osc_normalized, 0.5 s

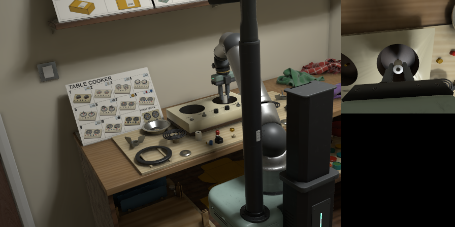R 626 -213 99, 0 0 -100, -1 -100 0, 25. Base. Camera -793 698 690, 86 -37 -36, -43 -89 -11

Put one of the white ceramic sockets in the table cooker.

[-0.001, 0.001, -0.183, 0.000, 0.000, 0.000, 1.00, 0.000, 0.000, 0.000]
